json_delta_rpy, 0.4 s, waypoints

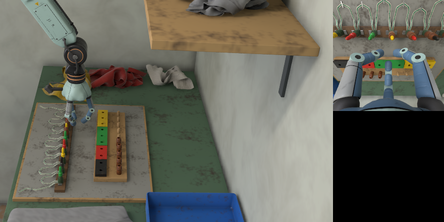R 485 1 906, 2 0 -100, 51 86 0, 25, tips 0 -20 146, 18 10 146, -18 10 146. Base. Camera 556 -1575 1861, 13 86 -50, 99 -10 8

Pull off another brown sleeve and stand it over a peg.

{"arm": {"position": {"x": -34.9, "y": 8.8, "z": -1.1}, "rotation": {"roll": 0.1, "pitch": 0.4, "yaw": 0.1}, "thumb": {"thumb_x": 0.0, "thumb_y": 0.3, "thumb_z": 0.0}, "index": {"index_x": 0.1, "index_y": 0.1, "index_z": 0.0}, "middle": {"middle_x": -0.1, "middle_y": 0.2, "middle_z": 0.0}}}
